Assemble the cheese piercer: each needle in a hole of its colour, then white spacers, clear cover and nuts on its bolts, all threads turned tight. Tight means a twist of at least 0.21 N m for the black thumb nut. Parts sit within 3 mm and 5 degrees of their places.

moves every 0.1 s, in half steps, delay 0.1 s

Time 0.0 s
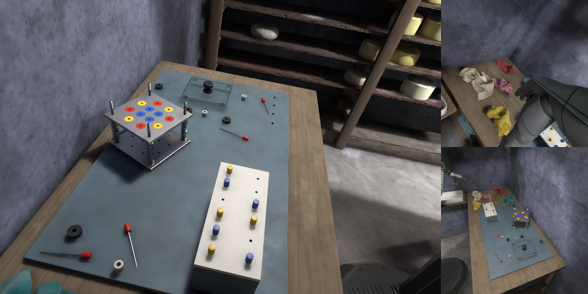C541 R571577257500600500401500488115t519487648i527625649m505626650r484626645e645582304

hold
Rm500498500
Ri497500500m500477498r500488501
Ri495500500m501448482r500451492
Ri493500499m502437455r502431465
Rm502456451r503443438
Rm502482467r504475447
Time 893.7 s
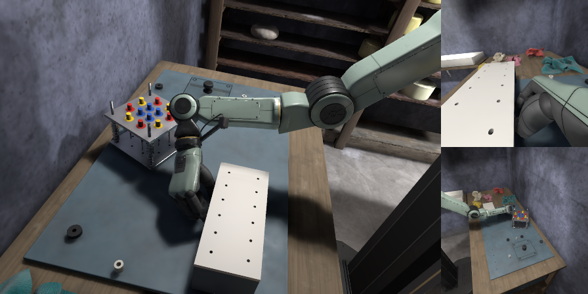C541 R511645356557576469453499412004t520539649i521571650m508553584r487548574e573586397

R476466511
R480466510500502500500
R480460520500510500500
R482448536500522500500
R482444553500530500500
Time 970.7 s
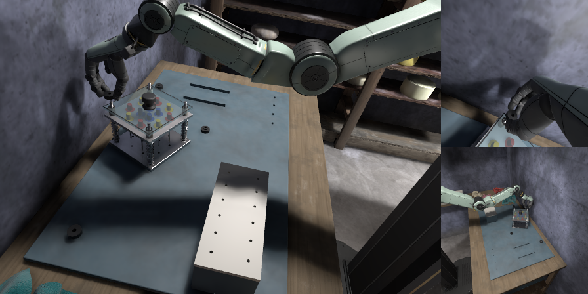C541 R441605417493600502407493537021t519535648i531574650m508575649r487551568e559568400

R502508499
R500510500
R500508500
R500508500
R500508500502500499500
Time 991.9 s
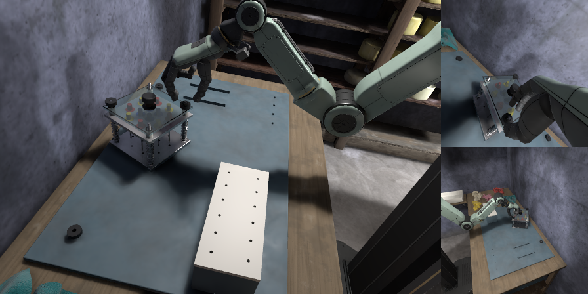C541 R490607424493600500400493503038t520527649i531584650m508585650r487548580e593600407

Re486516505
R500498500e484520505
Re482522506
Re480522507
Re479522506
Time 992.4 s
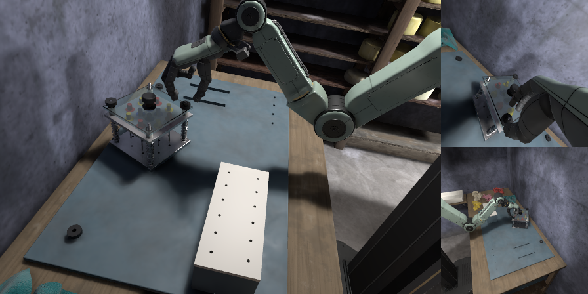C541 R490607424493600500400493503038t520527649i531584650m508585650r487548580e589605408

Re478522507
Re478522507
Re478522507
Re478522507
Re478520507
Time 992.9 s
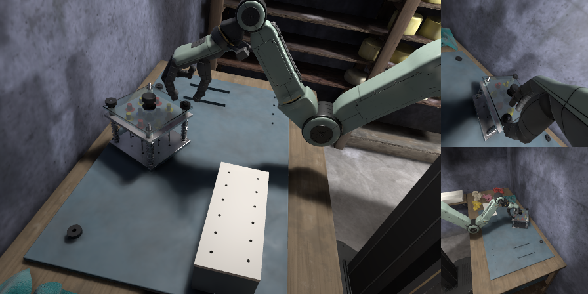C541 R490607424493600500400493503038t520527649i531584650m508585650r487548580e583612410

Re478518507
Re478518507
R500500500e478518507
Re480516507
Re484512505
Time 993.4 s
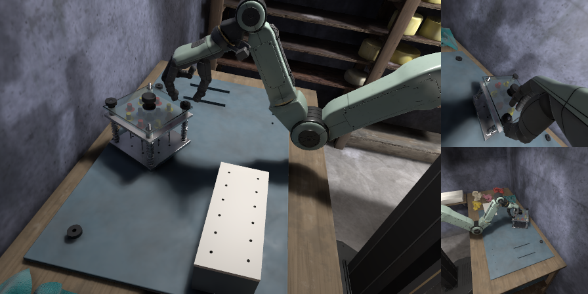C541 R490607424493600500400493503038t520527649i531584650m508585650r487548580e577617412

Re488510504
R500502500
Re496504501
hold
hold
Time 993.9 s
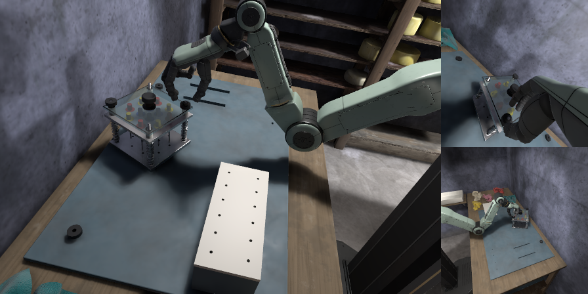C541 R490607424493600500400493503038t520527649i531584650m508585650r487548580e574620413

hold
hold
R492494486t500498500i500502500m500502500
R479486468500498500500
R462490443500496500500
R448496424500494500500
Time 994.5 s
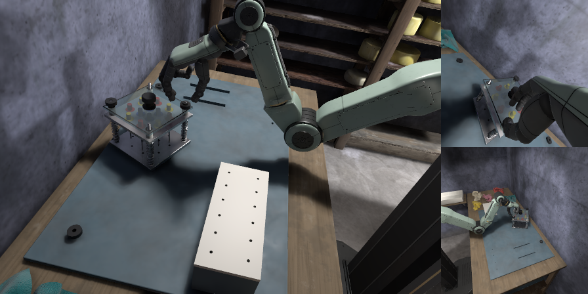C541 R488606421493600500400493502041t519526649i531586650m508587650r487548580e572618411

R442504413500494500500
R441506412500496500500
R440510410500496500500
R440512410500494503500
R441518409500494503500
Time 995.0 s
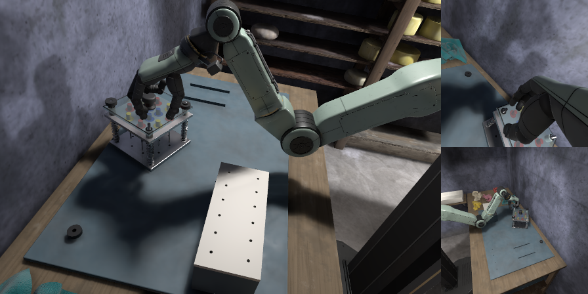C541 R472606397494600500400494497042t519525649i531586650m508587650r487548580e565613398

R441518412500496503500
R441520412500496503500
R441522412500496503500
R442526413500496503500
R442528413500496503500
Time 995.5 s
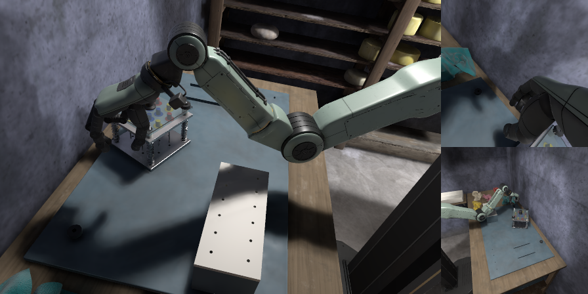C541 R456612372494600500400494493042t519525649i531586650m508587650r487548580e559605385

R441532415500496503500
R443534418500496503500
R450540427500496503500
R457544437500496503500
R468544454498496504500
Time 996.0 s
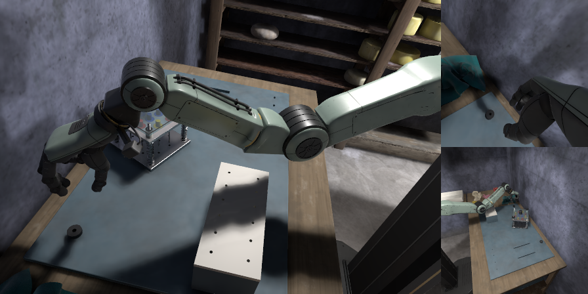C541 R441621349495600500401495488042t519525649i531586650m508587650r487548580e554593373

R481542472498496504500
R492530489
R496510498
hold
hold
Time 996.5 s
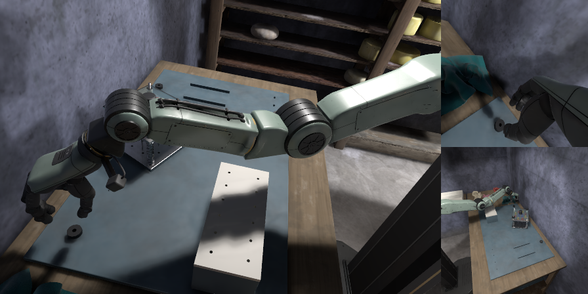C541 R436630341493600499401493486042t519525649i531586650m508587650r487548580e552588370

R500518503
R500536503
R501546502
R501546502
R501540502
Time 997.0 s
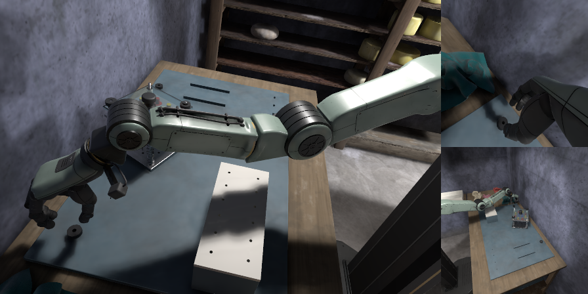C541 R436636341493600499401493486042t519525649i531586650m508587650r487548580e553590371

R501534502
R500526500
R500520500
hold
hold
